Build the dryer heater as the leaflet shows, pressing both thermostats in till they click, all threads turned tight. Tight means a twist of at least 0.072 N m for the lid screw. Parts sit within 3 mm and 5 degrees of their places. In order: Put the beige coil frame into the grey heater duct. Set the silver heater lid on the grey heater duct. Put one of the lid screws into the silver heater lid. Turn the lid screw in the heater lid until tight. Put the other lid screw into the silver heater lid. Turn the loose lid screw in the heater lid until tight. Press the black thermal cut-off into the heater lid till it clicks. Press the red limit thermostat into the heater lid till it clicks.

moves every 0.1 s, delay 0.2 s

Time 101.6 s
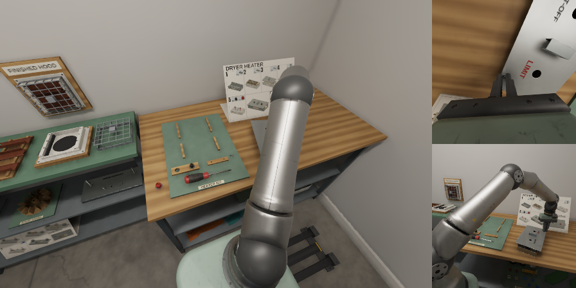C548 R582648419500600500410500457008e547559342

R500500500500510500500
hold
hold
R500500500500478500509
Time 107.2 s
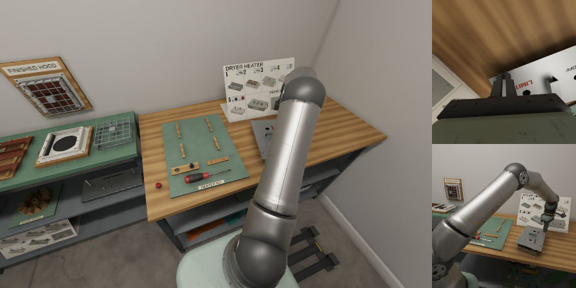C548 R582648419499600500457500410007e550559340

R500500500500550499500
R500500500500550500500
R500500500500547500500
R500500500500530500500
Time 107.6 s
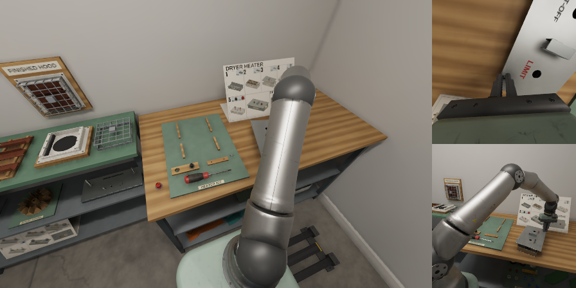C548 R582648419500600500410500457007e547559342

hold
hold
hold
R500500500500478500509
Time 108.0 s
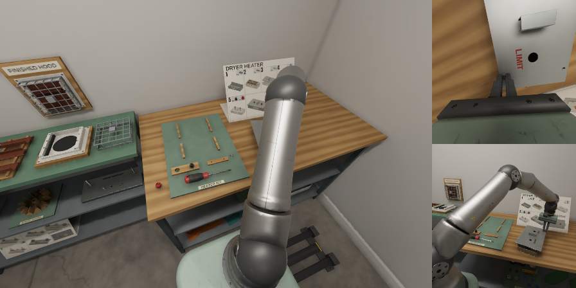C548 R582648419500600500400500501007e544559343

R500500500500456500500
R500500500500448500500
R500500500500448500500
R500500500500448500500e515499495
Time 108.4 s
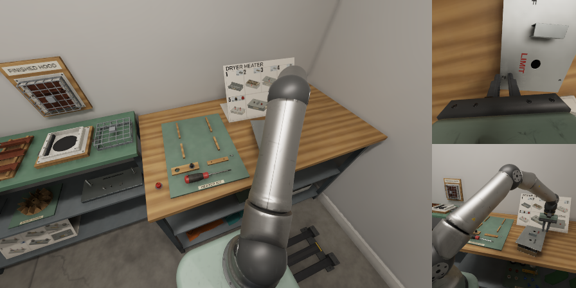C548 R582648419500600500408500460016e547559342

R500500500500448500500
R501500500500447500500
R499500500500447500500
R500500500500448500500
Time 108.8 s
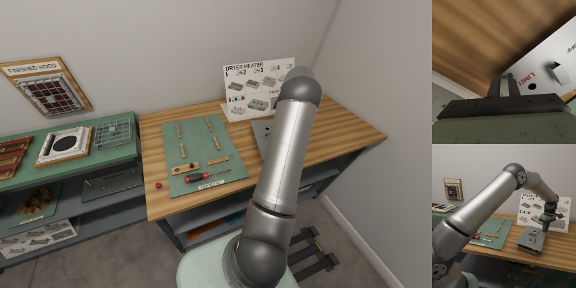C548 R582648419500600500465500406016e552559339

R500500500500448500500
R500500500500448501500
R500500500500448501500e515503495
R500500500500448500500
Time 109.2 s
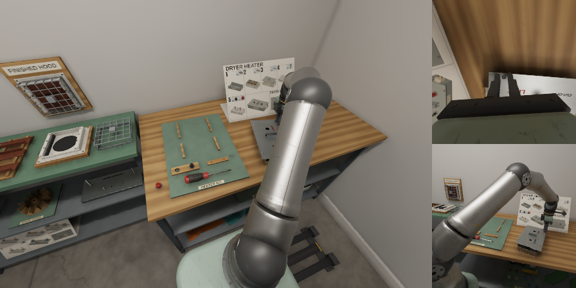C548 R582648419500600500533500406016e556559338

R500501500500448500500
R500500500500448500500
R501500500500448500500
R500500500500447500500e514504495
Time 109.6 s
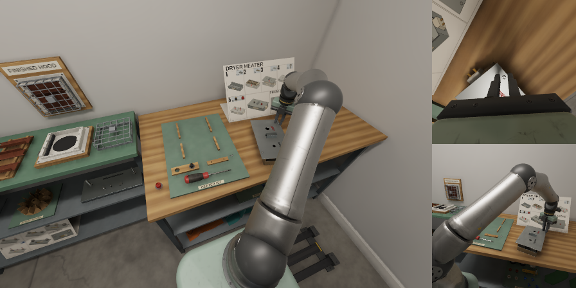C548 R582648419500600500594500467016e563560336

R500500500500447500500
R500500500500448500500
R499500500500448500500
R500500500500448500500
